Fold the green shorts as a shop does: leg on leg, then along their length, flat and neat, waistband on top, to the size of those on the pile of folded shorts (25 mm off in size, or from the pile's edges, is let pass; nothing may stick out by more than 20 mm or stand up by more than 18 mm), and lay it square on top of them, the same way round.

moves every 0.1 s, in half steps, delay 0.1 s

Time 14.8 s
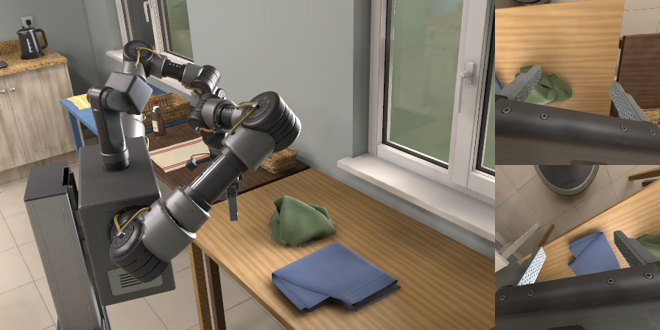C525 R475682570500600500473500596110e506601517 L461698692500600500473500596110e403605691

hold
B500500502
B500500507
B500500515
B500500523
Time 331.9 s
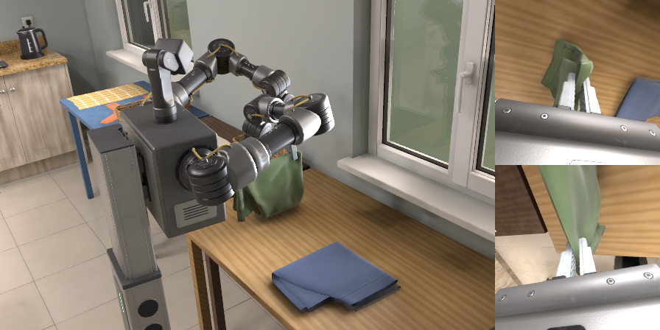C525 R488713677480593530551536422008e540635611 L530713705513599496555490417010e472619735

R527540455495500496500 L529540455
R527544455495500496500e522518476 L529542455502500501500
R527548456495500496500e518520479 L528548457
R525550460495500496500 L527550461502500501500
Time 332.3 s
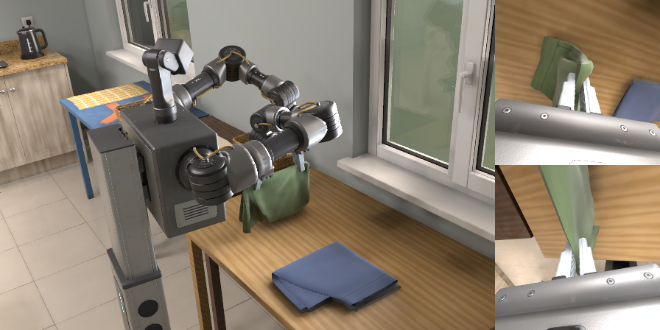C525 R493722668483595527552532421008e544639606 L535722696512599498555491417010e481625728

R522552463494500498500 L524552464502502501500
R521548467494500498500 L520548469502502501500
R515538476 L515538476
R509528482497500497500 L510528484
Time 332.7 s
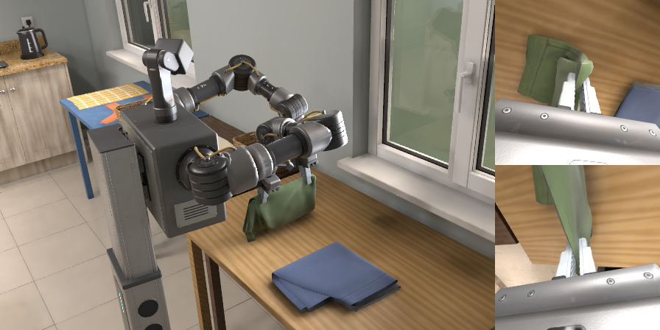C525 R497731662484596524553529420008e547645603 L540732690511599499554493416010e488632722

R503516491 L505514491
hold
hold
hold
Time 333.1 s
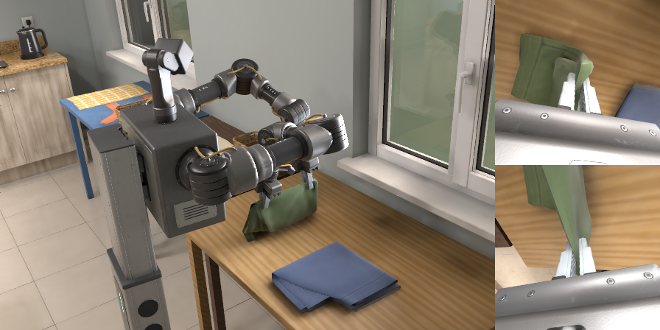C525 R498734661485596523553527420008e547646603 L540734689511599499554493416010e489634721

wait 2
R493486508 L492486510
R486474520501500503500 L486474520
R478462532503500503500 L479462533e474464525
R473458539503500503500 L473460539
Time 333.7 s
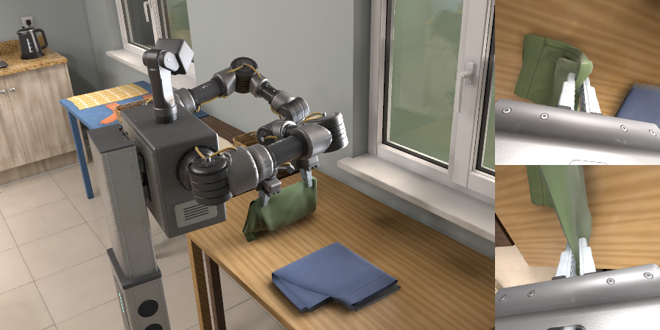C525 R497731663485596523553528420008e546644604 L539731690511599499554493416010e487632723

R470460542504500501500 L471460545
R469466544506502502500 L468464548
R467470550507500505500 L467470550
R466474552507500505500 L467474550498500499500
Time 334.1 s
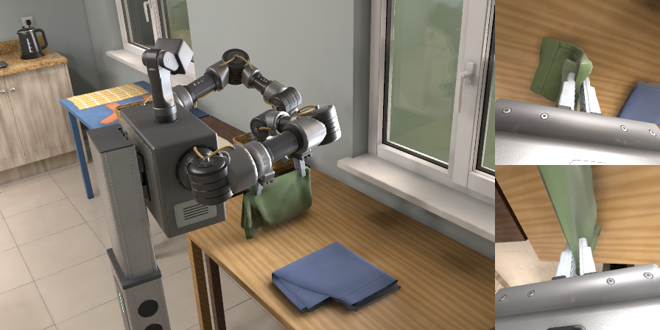C525 R491723672483595527552532421008e541640610 L533723700512599499554492416009e478625731

R468480546505500504500 L470482547
R474486537 L473486539498500499500
R485492522504500501500 L485492524
hold
